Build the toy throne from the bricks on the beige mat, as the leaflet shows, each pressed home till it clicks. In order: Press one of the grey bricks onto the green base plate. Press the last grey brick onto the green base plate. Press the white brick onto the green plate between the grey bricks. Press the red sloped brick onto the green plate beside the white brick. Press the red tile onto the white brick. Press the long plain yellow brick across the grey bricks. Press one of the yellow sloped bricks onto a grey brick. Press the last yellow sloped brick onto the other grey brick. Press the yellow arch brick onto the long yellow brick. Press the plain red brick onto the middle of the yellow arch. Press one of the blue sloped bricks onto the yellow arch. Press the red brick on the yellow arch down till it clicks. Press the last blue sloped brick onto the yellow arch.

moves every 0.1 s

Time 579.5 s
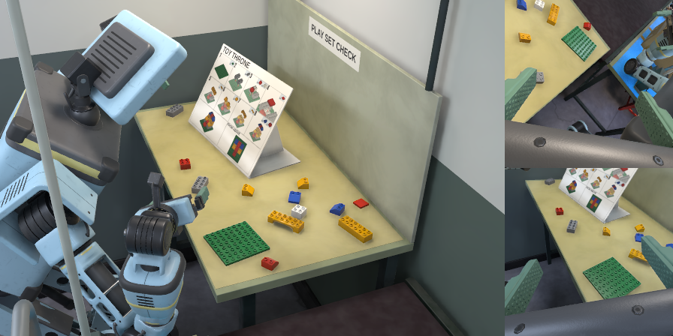C533 R460686510514528595594465497110e445747465 L430671622553549431444460428110e397710700

hold
R500498500e497498495 L500498500
R499493500e490493485 L499493500e501494499
R499486500e486486480 L499486500e501488499
R499480500500500499500e486479480 L499481499e501482499
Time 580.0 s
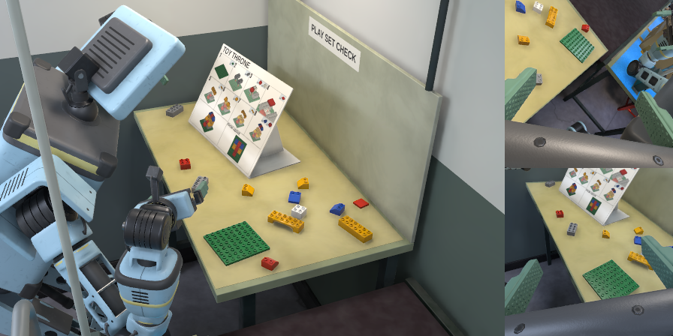C533 R460681510514528595594465497110e441743459 L430667622553549431443460428110e397706700

R500476500e488474480 L500476500500500499500e500477499
R500474500e491473483 L500474500e500475500
R500500500500500500500 L499501500500500500500
hold
hold
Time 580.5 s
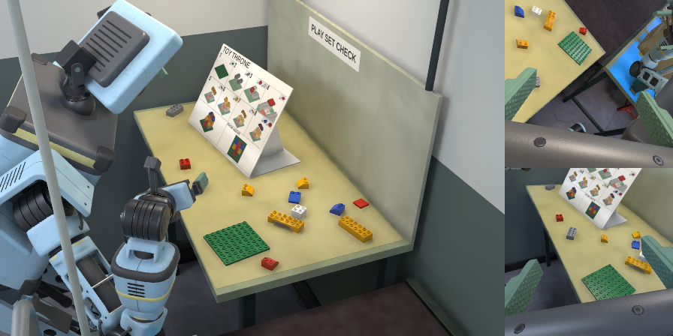C533 R460677510514528595593464497110e439738455 L430663622553549431443460428110e398702700

L501500500
hold
hold
R501495501502498501500e498497496
R503488503505496502500e497493490
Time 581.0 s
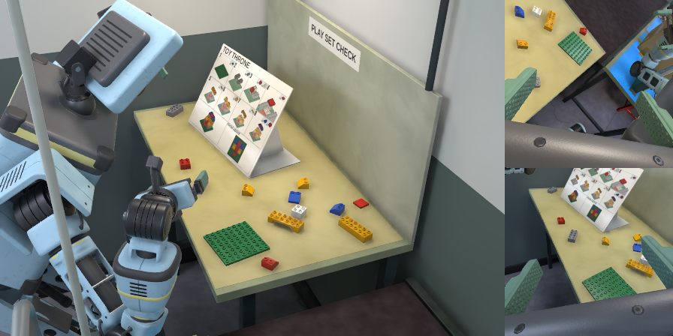C533 R461675511512526596594465498110e439737455 L430663622553549431443460428110e397702700

R505478503508494504500e505489493
R505468503511492505500e516486503
R508457505514489507500e526482513
R513449508516486509500e532477518
R514445509515485510500e533474521
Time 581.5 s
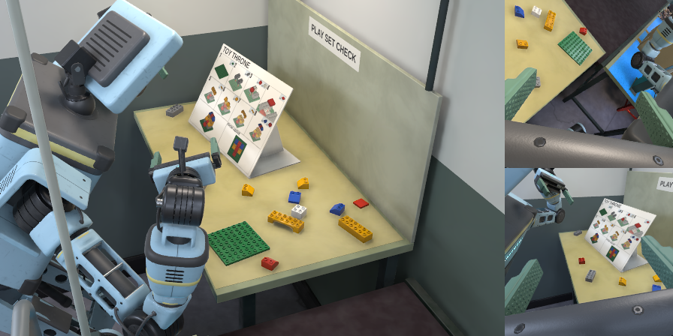C533 R466654514490503599597477511110e449728457 L430663622553549431443460428110e398702700

R512444508514486511500e532471524
R510446507512487511500
R510451507511488510500
R508461506508490508500
R505472505505493506500
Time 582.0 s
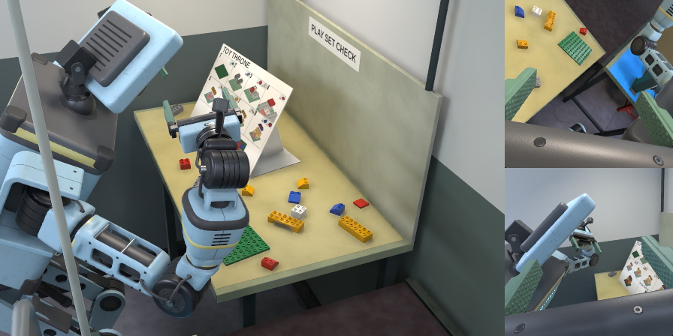C533 R471628518469481593595491530110e463713469 L430663622553549431443460428110e398702700

R503484503503497504500
R501494501
hold
hold
hold
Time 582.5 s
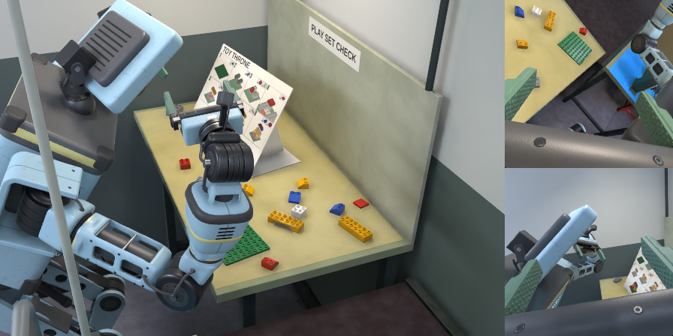C533 R471625518468479592595493531110e465710470 L430663622553549431443460428110e398702700

R500498500 L500497500
R499491500e496491492 L499491500e501492499
R498483500500499499500e493482487 L499484500e501486498
R498478499e493476487 L499478500e501480498
R499474499e495472489 L499474500500500499500e501474499
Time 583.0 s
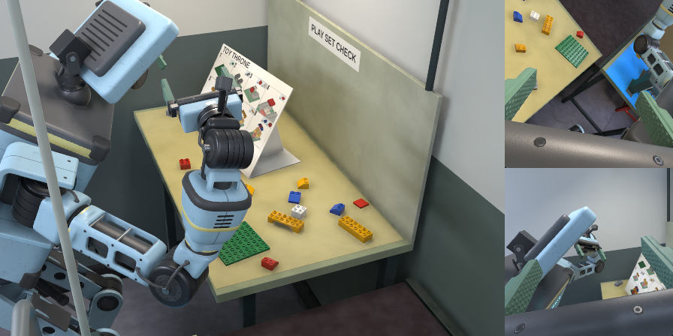C533 R471616518467479592594492532110e463703466 L429654622553549431443460428110e398695700

R499474500e496473492 L500474500e501475499
R499477500e496476494 L500478500e501478499
R500482500e495481496 L500482500e500483498
R500481500e495480496 L500481499e500482498
R500480500e495478496 L500480500e500481498
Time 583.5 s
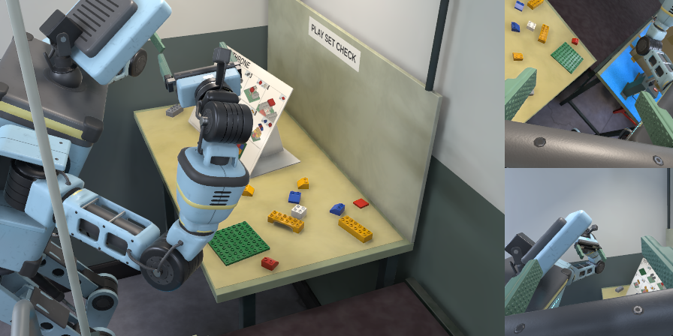C533 R470604518467479592594492532110e461689463 L429642621554548431443461428110e398683699

R500481500e495479496 L499480500e500482498
R500480500e494478496 L500480500e499481498
R501482500e493479495 L501482500e498483497
R502486500e491482495 L501486500e498487496
R503492500e491488495 L501492500500500501500e497494495
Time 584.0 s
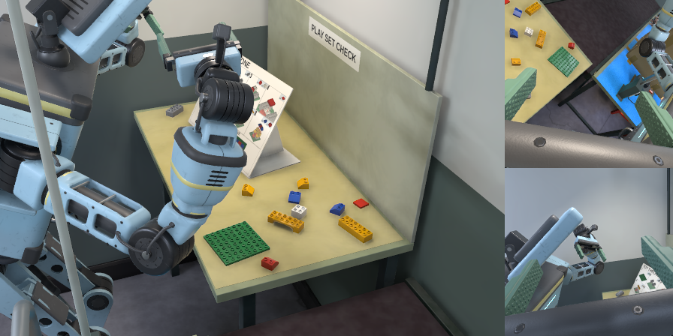C533 R471595518467479592594492532110e457677460 L430633621554548431443461428110e398674697

R503499501500500501500e494496496 L502499500
R502502501
hold
hold
R499499500
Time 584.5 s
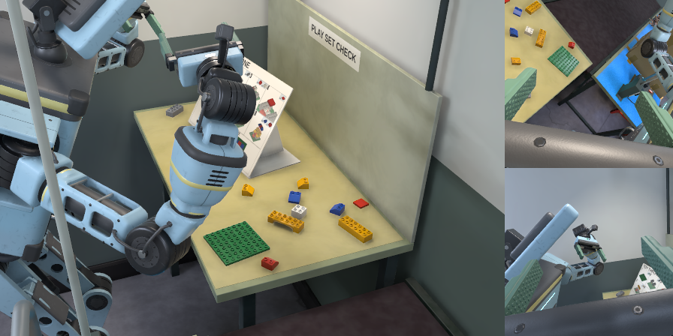C533 R472595518467479592595493532110e456676459 L430633621553549431443460428110e397674697

L500501499499501501500
L501506497498503504500
L502513493496505508500
L502521488494508512500
L502528484491510516500
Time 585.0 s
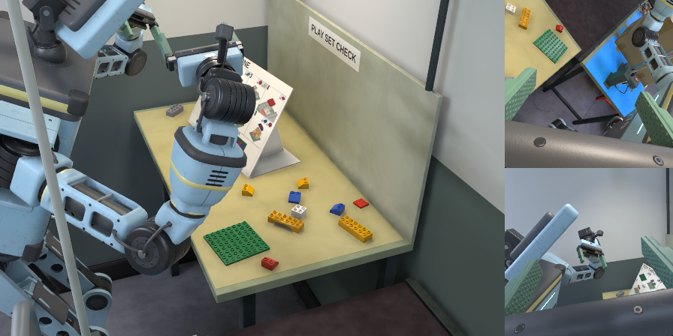C533 R471595518467479592595493532110e456676459 L431639618542550424443449435110e399680694

L501535480488512520500
L498537478486513523500
L495535478483513524500
L493532479482512524500
L490530480482510524500
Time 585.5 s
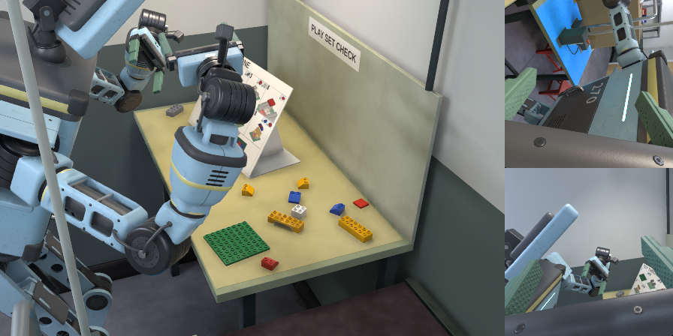C533 R472595518467479592595493532110e456676459 L429658607502534406461414468110e395706681

L489527481482508523500
L489524483481507523500e465536472
L489522484480506523500
L490521485480504524500
L490519486481503524500
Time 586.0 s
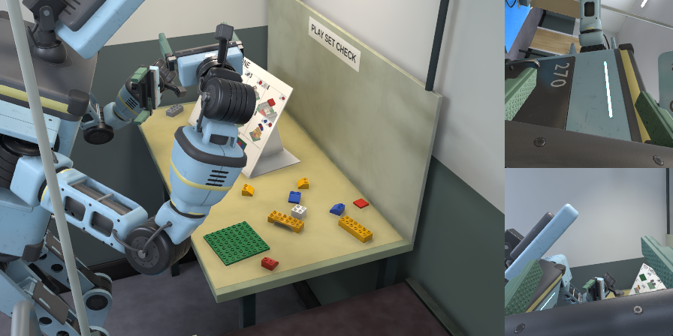C533 R472595518467479592595493532110e456676459 L423673596483488402508401510110e375726664

L489518488481501524500
L490517490481500524500
L491517490481499524500e446506468
L492517491482498523500e448500470
L493514494486497519500
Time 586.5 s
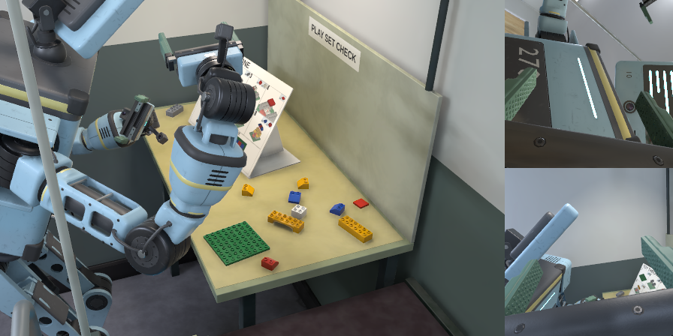C533 R471595518467479592595493532110e456676459 L417683591499450413548424543110e346732645

L495510496490498514500
L497506497494499509500
L499504498496499506500
hold
hold
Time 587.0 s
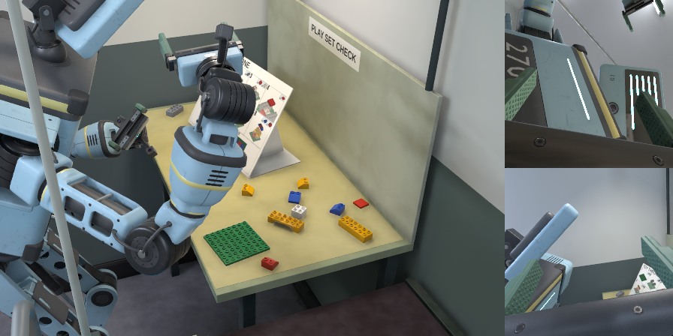C533 R471595518467479592595493532110e456676459 L416686589508443418557435551110e335730639

hold
B500501504
B500505514
B500509526
B501513538
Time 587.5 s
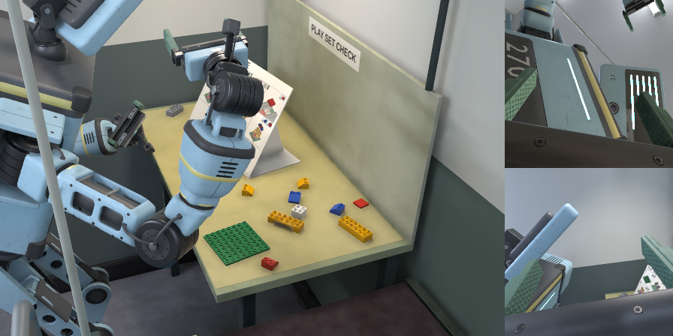C533 R473595527462479590593493537110e459676465 L414686595512443419554435554110e332730639

B501516549
B500519558
B500522565
B500524571
B500525575
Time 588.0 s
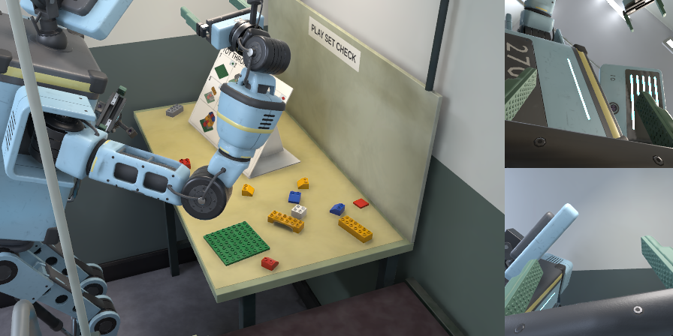C533 R475595567441479578581493559110e476676501 L401686618532443424539435565110e312730641

B500525575
B500524573
B500524571
B500522566
B500520559
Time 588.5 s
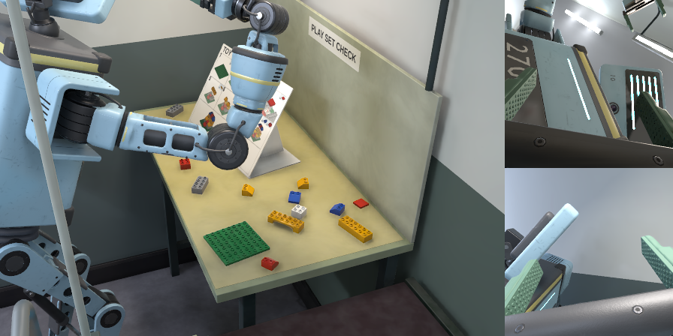C533 R465595610423479560562493578110e484676547 L381686639551443435520435573110e288730638

B501517551
L500500499 B501513541
B500510530
B500506517
hold
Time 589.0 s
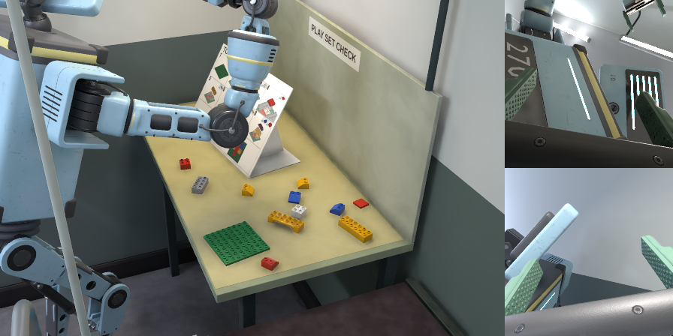C533 R457595627416479550552493585110e483676572 L369686647558443442511435575110e276730633

hold
hold
hold
hold
hold
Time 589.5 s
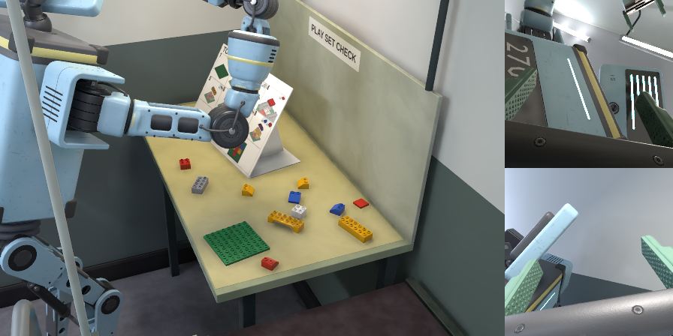C533 R458595627416479550553493585110e483676571 L370686647558443442511435575110e276730633

hold
R500507503496501500476
R499514508491502500500
R498523512485502500500
R497531516480503501500
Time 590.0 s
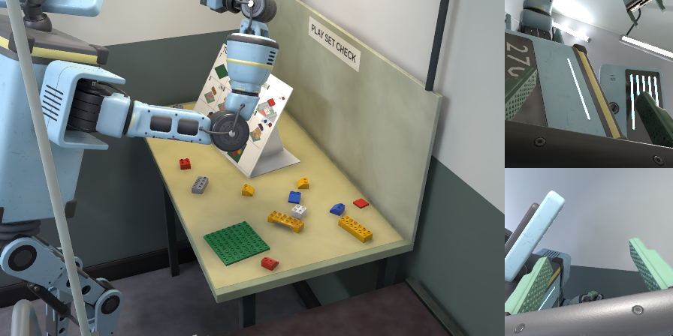C533 R457601630417485554554505584086e484677568 L370686647558443442511435575110e276730633

R498541519474505502500
R498549520469506502500
R498552518468507502500
R499553516468509502500
R500554513468510502500
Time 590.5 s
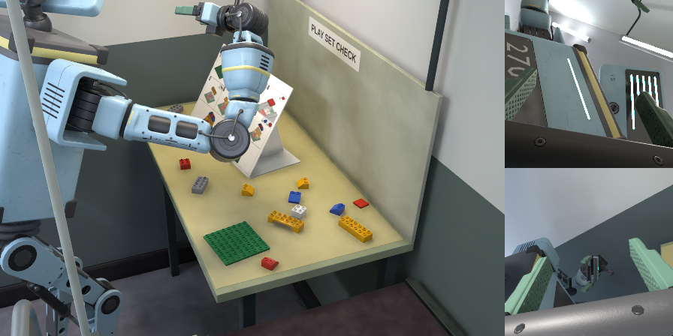C533 R456631641426519565563554556086e485677555 L370686647558443442511435575110e276730633

R501553510469511503500
R502552506470512503500
R502552503470513503500
R503551500470515502500
R503551497471516502500
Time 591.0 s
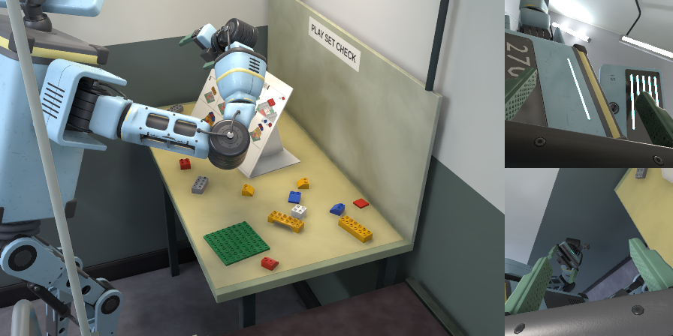C533 R458660643440552561566575501086e485674546 L370686647558443442511435575110e276730633

R503549493472517502500
R503550491472518501500
R504548488473520501500
R504546485474521500500
R504545482474521499500
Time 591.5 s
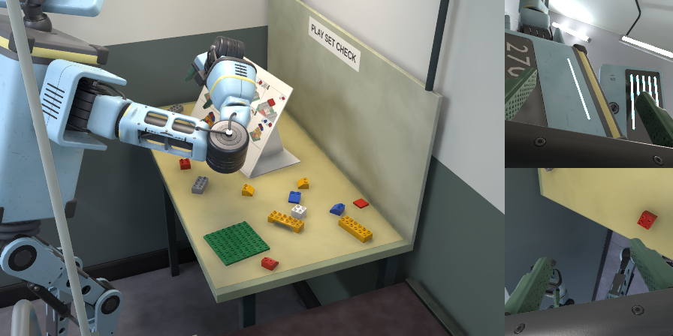C533 R459687636459579546553562442086e485672539 L370686647558443442511435575110e276730633

R504544480475522499500
R503543477476524498500
R503541474478524496500
R503541472479525495500
R503541471480526494500
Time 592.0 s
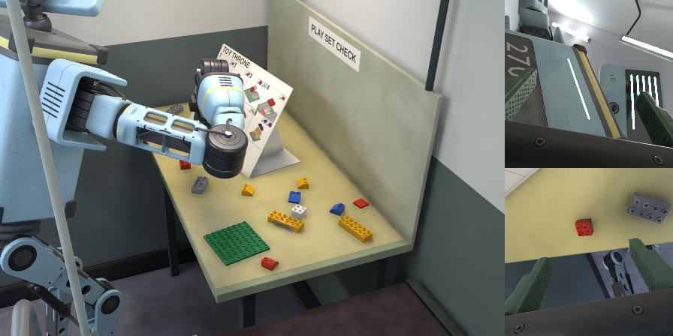C533 R461708624477594525522530407086e484672535 L370686647558443442511435575110e276730633

R503541469481526492500
R502539468483526491500
R501533472487522492500
R501526479491517493500
R500517486494511495500
